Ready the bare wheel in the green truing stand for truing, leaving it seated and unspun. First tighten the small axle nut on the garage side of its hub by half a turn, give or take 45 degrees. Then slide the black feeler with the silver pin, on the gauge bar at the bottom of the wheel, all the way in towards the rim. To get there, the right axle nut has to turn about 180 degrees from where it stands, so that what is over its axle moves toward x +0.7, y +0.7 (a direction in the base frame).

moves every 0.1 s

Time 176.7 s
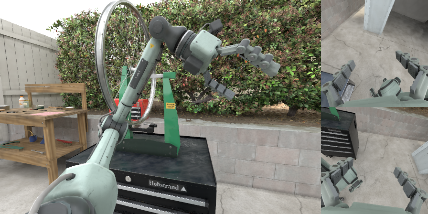C507 R577502188529561573593501462116e572538103 L550497321581556484508461408116e459532357

L500500500500500500460
L503497500497505499460
L507494499493513497460
L511491499489519495500
L513488499487523493500
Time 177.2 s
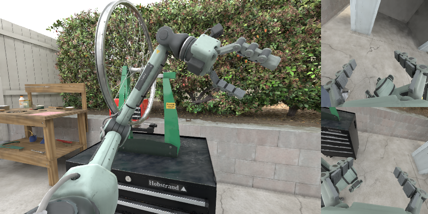C507 R577502188529561573593501462116e572538103 L553494320577548459486450414106e460534358

L514487500485525492460
L513488500484525493460
L512488500484525493460
L512488501484524492460
L511488502483524492465
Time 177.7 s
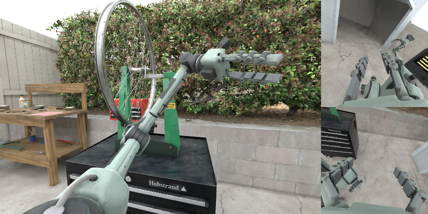C507 R577502188529561574593501462116e572538103 L560486321551519416444434450034e477542359

L510488503483524493500
L509488503483524493500
L508489503483523492500
L507490504482523492500
L506490506481523492500
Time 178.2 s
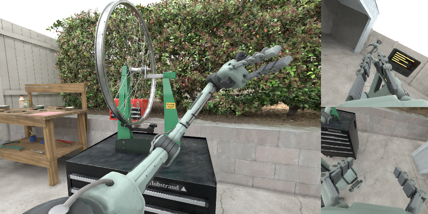C507 R577502188529561573593501462116e572538103 L564480323508482402423436505021e503549353

L504491507481523492500
L502491508482523492500
L500492509481522492500
L498493510481522491500
L495494513480522491500
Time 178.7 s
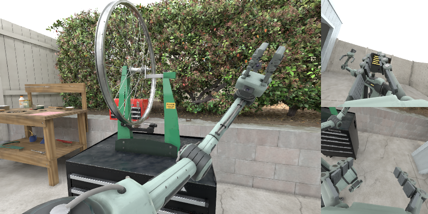C507 R577502188529561573593501462116e572538103 L565476329464450421428461557021e525553341

L493494514480521491500
L490497516480521490500
L486498518479521489500
L483499521479520489500
L479501523479519489500
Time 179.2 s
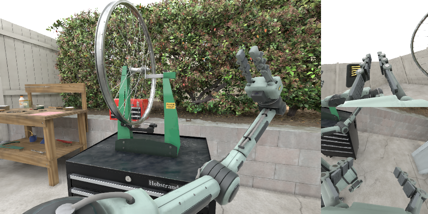C507 R577502188529561573593501462116e572538103 L558475340430437465453503588021e538559328

L474502525479519489500
L469504528478519490500
L464505530477519491500
L459506533477519492500e502527480
L455505535477519495500
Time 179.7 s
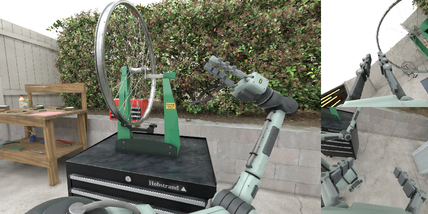C507 R577502188529561573593501462116e572538103 L539478358418447520489549587021e542573316

L453505537477519498500
L453505536477520501500
L454504535477520504500
L457502534478519507500e513503471
L461501532479518509500e517490474
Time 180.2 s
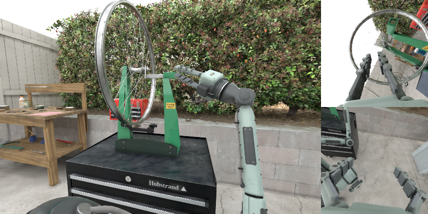C507 R577502188529561573593501462116e572538103 L516481379438462569511582556021e545581301

L465501528481516509500e515482485
L470501523484514508500e508481502
L473501522485512507500e506478512
L474500523485512508500e506471516
L471500529483514508500e502463528
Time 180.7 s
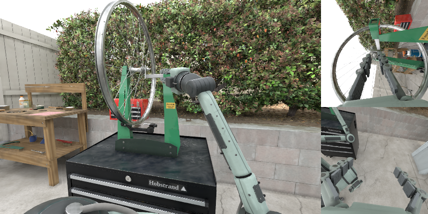C507 R577502188529561574593501462116e572538103 L502482394465480591507597524021e550570302

L466502537481517509500
L466504540483518508500e489448544
L469505537488517505500e484451539
L478504525493512502500
L488502510
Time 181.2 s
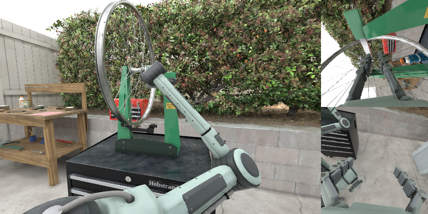C507 R577502188529561574593501462116e572539103 L489485412493500600500600500021e545547322

hold
L498499499
hold
hold
R500499500 L499499500
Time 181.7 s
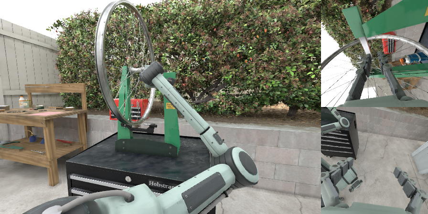C507 R577502188529561573593501462116e572538103 L488485412493500600500600500021e544547323

R500494500e499494500 L499494500e500493500
R500487500e500487500 L499486500e500485500
R500480499e499480499 L500479500e500479500
R500475500e497475498 L500475500e499476501
R500475500e497475499 L500476500e499476501
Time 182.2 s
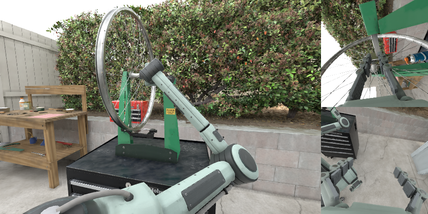C507 R577500188529561573593501462116e571538102 L488483412493500600500600500021e544546323

R500479500e500479500 L499479500e500479501
R500484500e503484501 L500483499e500483500
R500490500e505491503 L500490499e501489498
hold
hold
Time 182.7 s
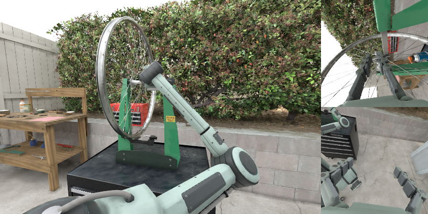C507 R577502188529561573593501462116e572539103 L488485412493500600500600500021e544546323

hold
hold
hold
L498502510
L495503519
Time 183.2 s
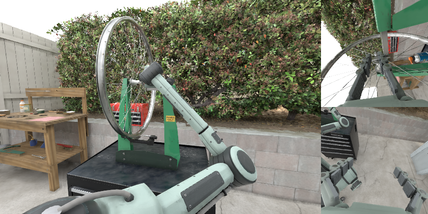C507 R577502188529561573593501462116e572538103 L487485415493500600500600500021e543546324

L495503522
L497502520
L498501516
L499500513
L499500510
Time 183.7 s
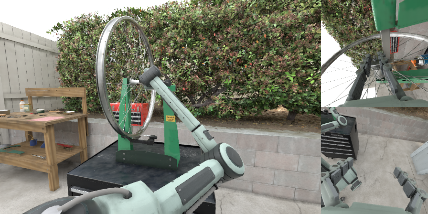C507 R577502188529561573593501462116e572538103 L486486424493500600500600500021e539547328

L499500508
hold
hold
hold
L500500501500500500489
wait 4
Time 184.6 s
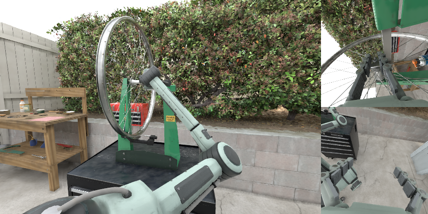C507 R577502188529561573593501462116e572538103 L486486426493500600500600500021e539546330

hold
hold
hold
hold
hold
L500500500500500500496
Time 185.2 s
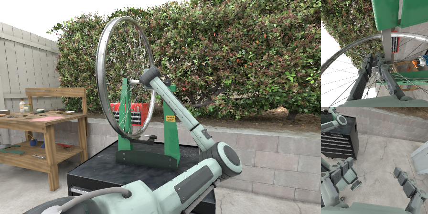C507 R577502188529561573593501462116e572538103 L486486426493500600500600500013e538546330

hold
hold
L500501500495500501500
L500501500489500503500
L500501501485500504500e497472503
